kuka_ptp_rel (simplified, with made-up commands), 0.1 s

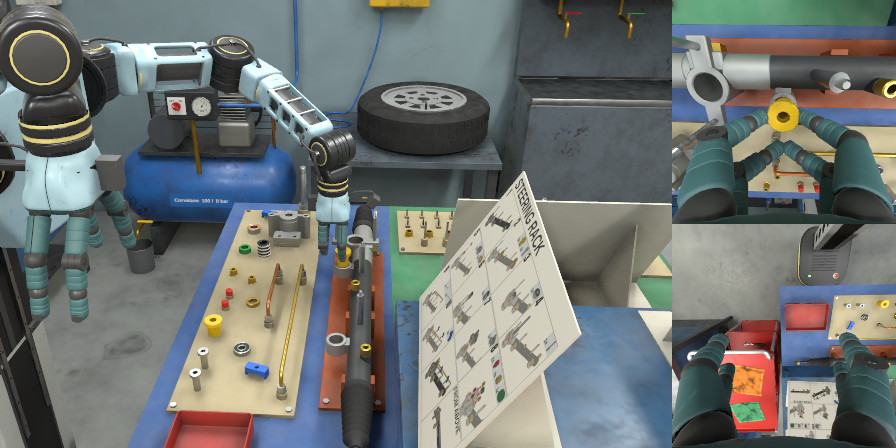R joints 30 121 -5 123 -52 97 116, 308 -362 411, 0 0 -100, 0 100 0, 112, tips 19 -66 131, 19 66 131, -19 66 131, -19 -66 131. L joints 88 41 -110 85 -91 69 -45, 520 221 97, 1 2 -100, 1 -100 -2, 27, tips 19 21 130, 19 -23 131, -19 -6 126, -19 6 126. Torso joints 865. Base. Camera 594 -893 757, -5 88 -47, 100 6 0

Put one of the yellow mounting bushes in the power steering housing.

R: PTP_REL {A1 -0.06, A2 -0.01, A3 0.02, A4 -0.04, A5 -0.02, A6 -0.01, A7 -0.02}
L: PTP_REL {A1 -0.28, A2 -0.19, A3 -0.06, A4 -0.31, A5 -0.08, A6 -0.24, A7 -0.05}
L: GRIP(12.4)
